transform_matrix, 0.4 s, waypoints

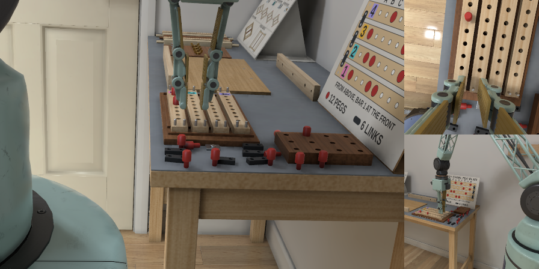R 671 -246 79, 2 0 -100, -1 -100 0, 24. Camera -285 -147 327, 94 -12 -32, -10 -99 6
matrix: 1.000 -0.008 0.017 0.671 -0.008 -1.000 0.000 -0.246 0.017 0.000 -1.000 0.079; gripper: 0.024

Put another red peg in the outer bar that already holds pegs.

matrix: 1.000 -0.008 -0.001 0.537 -0.008 -1.000 0.000 -0.270 -0.001 0.000 -1.000 0.076
